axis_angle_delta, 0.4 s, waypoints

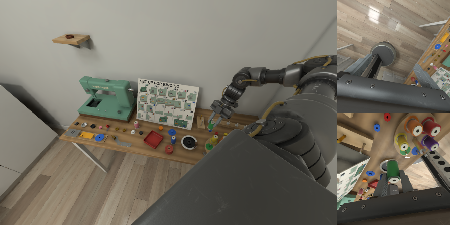R 303 -532 169, 3 44 -90, -100 7 0, 30. L 380 280 481, 0 0 -100, 78 -62 0, 110. Base. Camera 112 -50 741, 53 -43 -73, -63 -78 0

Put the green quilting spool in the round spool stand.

right position: -4.2 3.2 -2.9; rotation: 0.00 -0.01 1.00 22.3; gripper: 2.1
left position: 0.0 0.0 0.0
base: 0.0 0.0 0.0
